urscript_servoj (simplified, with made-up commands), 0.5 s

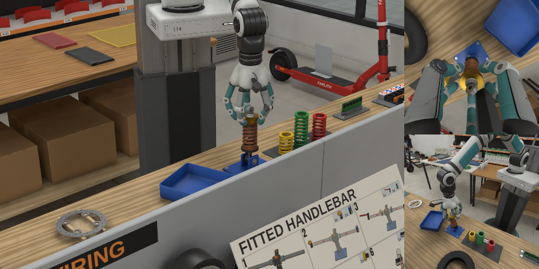R joints 0 47 78 0 55 156, 699 0 162, 0 0 -100, -91 -41 0, 58, tips 0 -37 146, 34 -11 147, 22 30 147, -22 30 147, -35 -12 147. Torso joints 818. Camera 2231 -593 878, -87 26 -42, 30 95 -2
servoj([0.0025, 0.8194, 1.3687, 0.0038, 0.9519, 2.7141])
rq_move(162)
set_thumb([0.000, -0.037, 0.146])
set_index([0.034, -0.011, 0.147])
set_middle([0.022, 0.030, 0.147])
set_ring([-0.022, 0.030, 0.147])
set_little([-0.035, -0.012, 0.147])
set_torso([0.818])

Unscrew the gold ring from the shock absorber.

servoj([0.0037, 0.8182, 1.3705, 0.0038, 0.9496, 2.7129])
rq_move(177)
set_thumb([0.000, -0.032, 0.146])
set_index([0.029, -0.010, 0.147])
set_middle([0.019, 0.026, 0.147])
set_ring([-0.019, 0.026, 0.147])
set_little([-0.030, -0.010, 0.147])
